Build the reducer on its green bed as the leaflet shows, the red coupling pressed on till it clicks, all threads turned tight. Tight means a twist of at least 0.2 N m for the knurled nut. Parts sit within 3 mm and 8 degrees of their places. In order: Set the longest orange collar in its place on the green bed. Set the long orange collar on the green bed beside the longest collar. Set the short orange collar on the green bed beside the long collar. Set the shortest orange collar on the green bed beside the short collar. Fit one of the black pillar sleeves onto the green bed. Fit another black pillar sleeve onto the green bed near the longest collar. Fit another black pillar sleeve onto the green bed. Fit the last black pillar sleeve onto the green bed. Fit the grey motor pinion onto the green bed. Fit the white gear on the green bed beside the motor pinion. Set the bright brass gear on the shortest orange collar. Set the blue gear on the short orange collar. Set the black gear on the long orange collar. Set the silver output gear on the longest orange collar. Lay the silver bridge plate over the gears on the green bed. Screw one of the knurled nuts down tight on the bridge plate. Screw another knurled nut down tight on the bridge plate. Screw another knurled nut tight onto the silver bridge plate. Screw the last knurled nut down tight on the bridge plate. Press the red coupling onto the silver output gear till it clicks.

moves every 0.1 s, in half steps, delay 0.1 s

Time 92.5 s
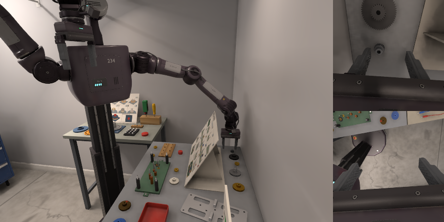C517 R430506402500600500470500404110e352442410 L594649508500600500403500523063e534529518

hold
L496498500
hold
L496496501500500500460
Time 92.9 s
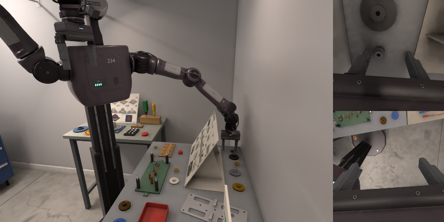C517 R430506402500600500470500404110e352442410 L594651508500600500403500523063e534532516

L496496501500500500460
L496496500500500500460
L497496499499500498460
L496498501499500498460
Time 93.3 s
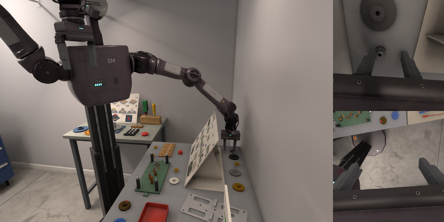C517 R430506402500600500470500404110e352442410 L594651508500600500403500523039e534532516

L496498501500500500468
hold
hold
hold
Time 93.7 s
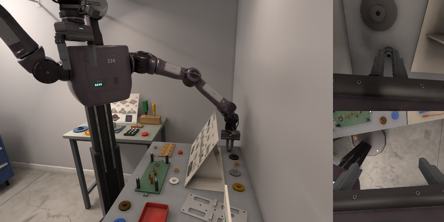C517 R430506403500600500470500404110e352442410 L594651508500600500403500523013e534532516

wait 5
L493494499
hold
hold
hold
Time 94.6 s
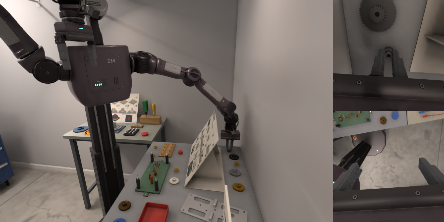C517 R430506402500600500470500404110e352442410 L593651508500600500403500523012e534531516

L496464501
L496428501
L496406501
L494398500
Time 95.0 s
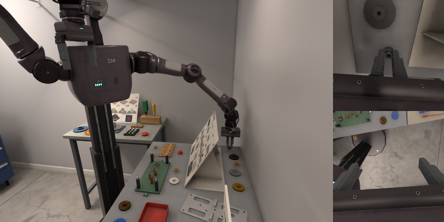C517 R430506402500600500470500405110e352442410 L594644508500600500403500523012e535525522

L494392500
L494392496e494452539
L492396486e493462531
L487398477501498502500e491472525
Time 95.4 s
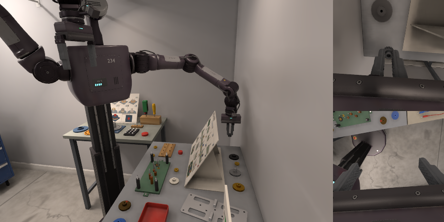C517 R430506403500600500470500404110e352442410 L593624508500600500403500523012e534512534

L479402465499498503500
L475406454
L471414445497498503500
L467424434
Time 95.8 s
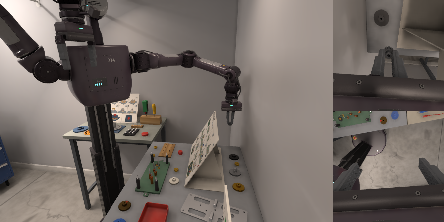C517 R430506402500600500470500405110e352442410 L590600500500600499402500522012e531507540

L464434426497498503500
L460438421497498503500
Re506500500 L453446420495496504500e509472475
L445452423e507460474
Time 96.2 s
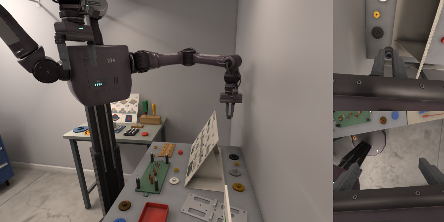C517 R430506402500600500470500404110e352442410 L582584484497600497402498520012e532504538

L435456429497498503500e504466479
L421468437497498503500e503480486
L408486453497498503500e499492498
L399502470498500505500
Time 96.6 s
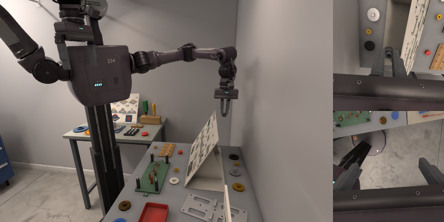C517 R430506402500600500470500404110e352442410 L568576468495600494402497518012e533498534

L397518486500500504500
L400530497
L403540505501502502500
L403546507
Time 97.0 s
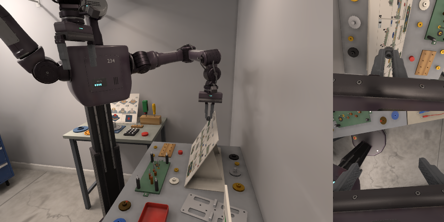C517 R430506403500600500470500404110e352442410 L547579464494600494402495518012e532500538

L408552511502502499500
L413556514
L415560515502502499500
L419562518501502497500
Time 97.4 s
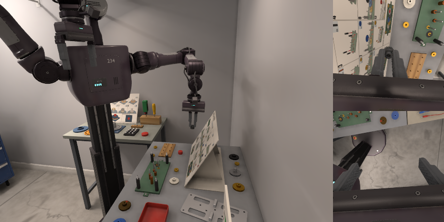C517 R430506402500600500470500404110e353442410 L527591466494600495402495519012e531504540

L419564518501502497500
Re503500497 L421564517501502497500e513518469
L421564517503502497500e514528460
L420564515503502497500e518532449
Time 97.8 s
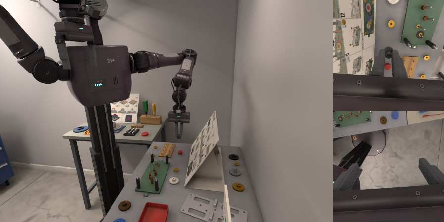C517 R430506403500600500470500404110e353442410 L509606470495600497402496520012e533506536

L420564515501502497500e516534444
L422566514501502497500e511546437
L422568514503502497500
L426568515
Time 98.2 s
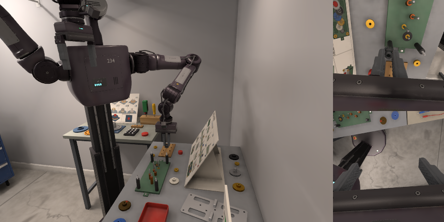C517 R430506402500600500470500404110e353442410 L494619473497600499402498521012e536515523

L440564511501500497500
L456556509
L476548505
L493538503
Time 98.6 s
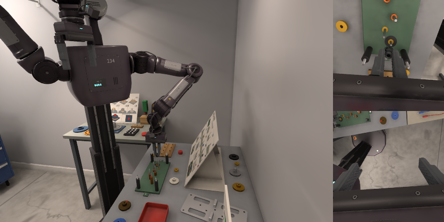C517 R430506402500600500470500405110e353442410 L479635476500600500402500522012e536527509

L499522503
hold
hold
hold
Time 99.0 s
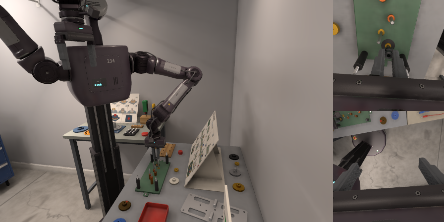C517 R430506402500600500470500404110e353442410 L478641476500600500402500522012e535530508

hold
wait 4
L499502503
L500506504
L500508504499502498500
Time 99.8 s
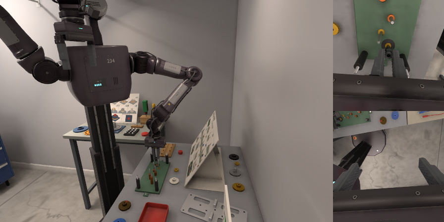C517 R430506402500600500470500404110e353442410 L478641476500600500402500522012e535530508

L499508503
L499508503
L499508503
L498506501
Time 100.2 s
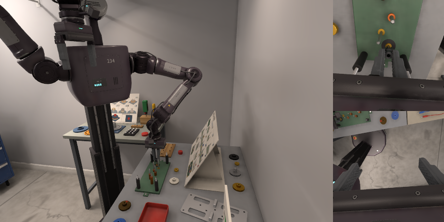C517 R430506402500600500470500404110e353442410 L478643477500600500403500523012e534531508

L498504501
hold
hold
L498516501
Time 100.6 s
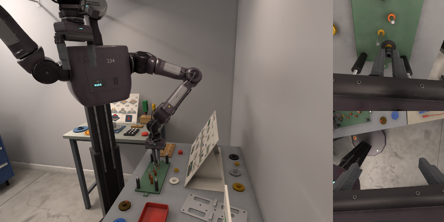C517 R430506402500600500470500404110e353442410 L478644476500600500403500523012e534532508

L498530501500500500510e493520503
L499520503e494514507
Le497504503
L498500501
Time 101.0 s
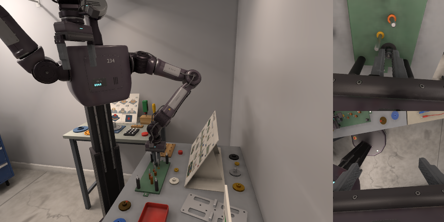C517 R430506402500600500470500404110e353442410 L478648476500600500403500523012e533534509

hold
hold
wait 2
L498464501
L503432497500500500508
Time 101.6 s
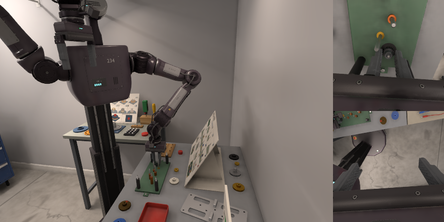C517 R430506402500600500470500404110e353442410 L478648476500600500403500523022e533535509

L517430474
L533444448
L548468427e507476465
L555492417e503484454
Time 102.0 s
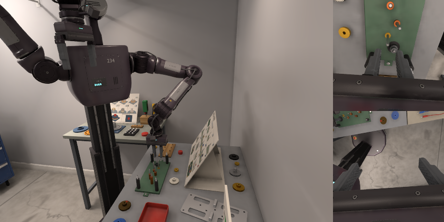C517 R429506403500600500470500404110e353442410 L482635471500600500403500523031e535528510

L557504412e498494451
L556508415e496498452
L552516421e493504451
L544528433
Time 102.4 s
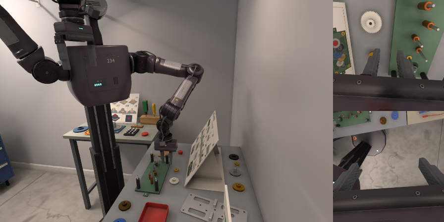C517 R430506402500600500470500404110e353442410 L495635451500600500403500523030e535526500

L527540459
L507544486
L498528501
hold
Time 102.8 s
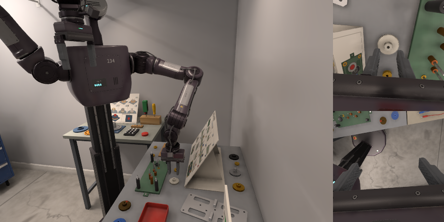C517 R430506402500600500470500404110e352442410 L502643441500600500403500523030e533530493

L499500503
hold
L499502503
L500516500500498500500
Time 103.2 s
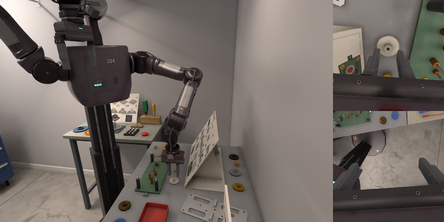C517 R429506402500600500470500404110e352442410 L502644442500600500403500523030e533530493

L499530498
L497530499
L498524501
L499514503
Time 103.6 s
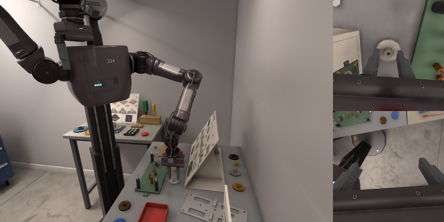C517 R430506402500600500470500404110e353442410 L502650441500600500402500522030e531533492

hold
hold
L498498501500500500469
hold
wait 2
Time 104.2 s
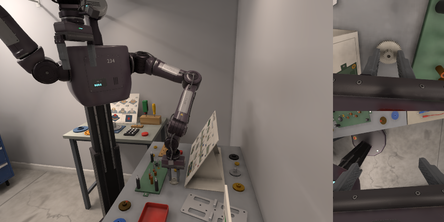C517 R430506402500600500470500404110e353442410 L502652441500600500402500522030e531534491

hold
hold
hold
hold
L498466501e508480503
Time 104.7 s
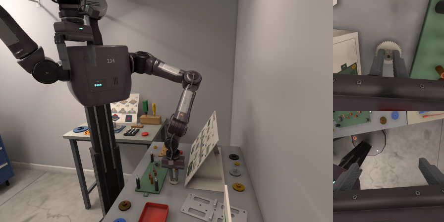C517 R430506402500600500470500404110e352442410 L502652441500600500402500522016e531534491

L493432505e515462511
L480422525
L462432550
L448450569
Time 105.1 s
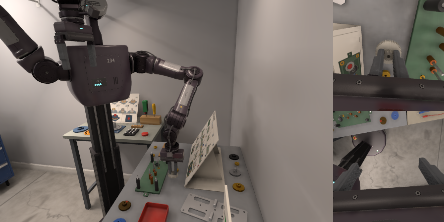C517 R430506402500600500470500404110e352442410 L500640443500600500402500522016e534528495

L439468579
L436476582e502496527
L438480575
L455496553
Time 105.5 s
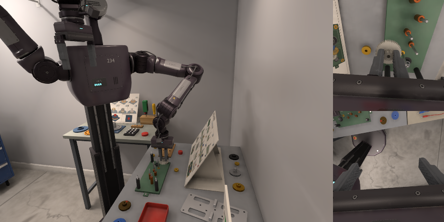C517 R430506403500600500470500404110e352442410 L488632460500600500402500522016e536526504

L473512535
L485510517
hold
hold
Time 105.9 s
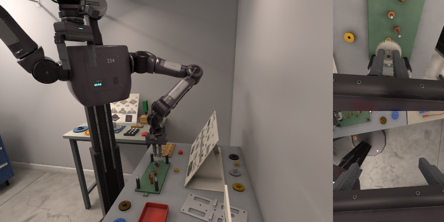C517 R430506402500600500470500405110e353442410 L481632468500600500402500522016e535528507

hold
L498500501
L498504501
L498506501
L500508500
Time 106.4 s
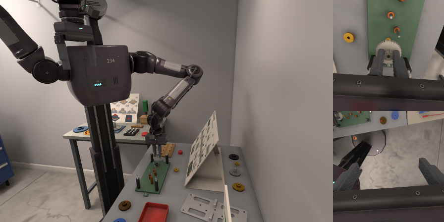C517 R430506402500600500470500404110e353442410 L481633468500600500402500522016e535528506

L499508503
L499508503
L498506501
L498504501
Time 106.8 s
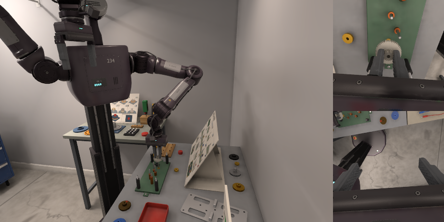C517 R430506402500600500470500404110e353442410 L481635468500600500402500522016e535529506

hold
hold
hold
L498518501
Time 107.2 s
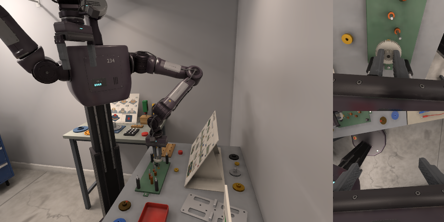C517 R430506402500600500470500404110e353442410 L481635468500600500402500522016e535529506

L498536501
L498542501
L498542501
L498538501
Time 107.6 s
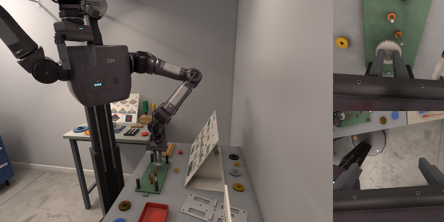C517 R430506402500600500470500404110e353442410 L481643468500600500402500522016e534532505

L499532503499500498510e495512487
L498518501499500498509
hold
hold
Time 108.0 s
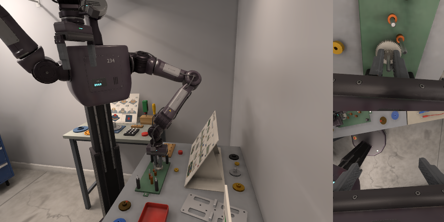C517 R430506402500600500470500405110e353442410 L481649468501600500402501522016e532535503

hold
hold
hold
hold
L499468503
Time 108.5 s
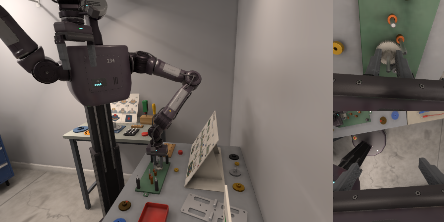C517 R430506402500600500470500404110e353442410 L481649468501600500402501522025e532535503

L499436503
L501418502
L507414501500500500505e515458520
L535440507500498500500e512454536
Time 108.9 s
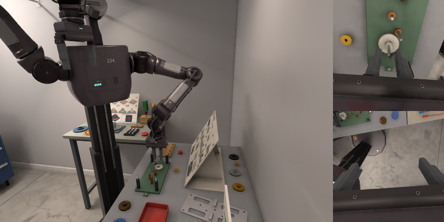C517 R430506402500600500470500404110e353442410 L481635468500600500402500522025e534530506

L564476513500494500500
L580510515500492500500
L585532518500492500500
L585538518500492500500
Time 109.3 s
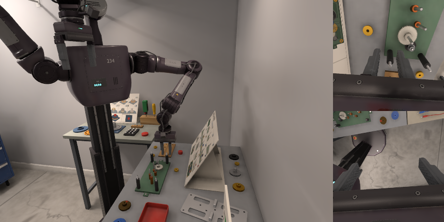C517 R429506402500600500470500405110e353442410 L496632470500600500402500518030e536522518

L577536514500494500500
L560528510500494500500
L542518509
L521508504
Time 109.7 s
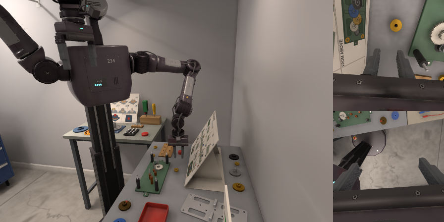C517 R430506403500600500470500404110e353442410 L510639473500600500401500513030e535521525

L505502502
hold
hold
B500500496
B500500484
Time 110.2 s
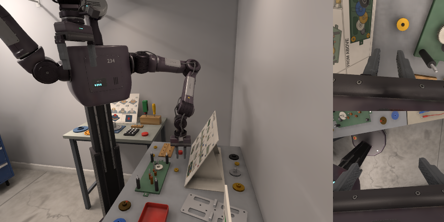C517 R430506402500600500470500404110e353442410 L514640474500600500401500513030e535521526

B500500467
B500500451
B500500441
B500500436
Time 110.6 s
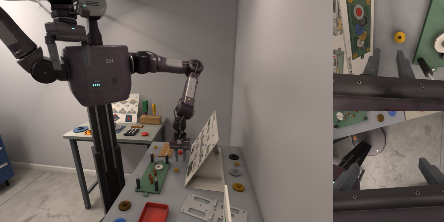C517 R422506401500600500462500408110e346442416 L512640464500600500402500522030e538521514

B500500437
B500500443
B500500453
B500500467
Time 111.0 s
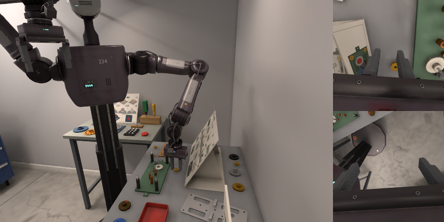C517 R406506399500600500447500415110e333442429 L505640446500600500408500538030e540521489

B500500483
hold
hold
hold
